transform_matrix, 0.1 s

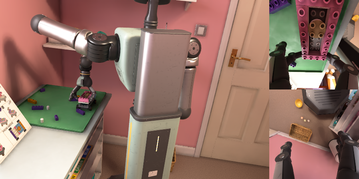R 348 -157 8, 0 0 -100, 0 100 0, 126, tips 0 -75 145, 23 74 147, 0 74 147, -23 74 147. L 328 265 76, -20 8 -98, -46 -89 2, 57, tips 0 38 139, 23 -82 144, 0 -36 138, -23 -77 145. Base. Camera -959 452 716, 85 -34 -39, -33 -94 9
right matrix: -1.000 0.000 -0.002 0.348 0.000 1.000 0.000 -0.157 0.002 0.000 -1.000 0.008; gripper: 0.126; thumb: 0.000 -0.075 0.145; index: 0.023 0.074 0.147; middle: 0.000 0.074 0.147; ring: -0.023 0.074 0.147
left matrix: 0.866 -0.461 -0.195 0.328 -0.455 -0.887 0.076 0.265 -0.209 0.023 -0.978 0.076; gripper: 0.057; thumb: 0.000 0.038 0.139; index: 0.023 -0.082 0.144; middle: 0.000 -0.036 0.138; ring: -0.023 -0.077 0.145
base: 0.000 0.000 0.000

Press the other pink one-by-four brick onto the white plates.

right matrix: -1.000 0.001 -0.001 0.348 0.001 1.000 0.000 -0.157 0.001 0.000 -1.000 0.008
left matrix: 0.870 -0.461 -0.176 0.328 -0.446 -0.887 0.117 0.265 -0.210 -0.023 -0.977 0.073; gripper: 0.042; thumb: 0.000 0.014 0.131; index: 0.023 -0.083 0.143; middle: 0.000 -0.002 0.125
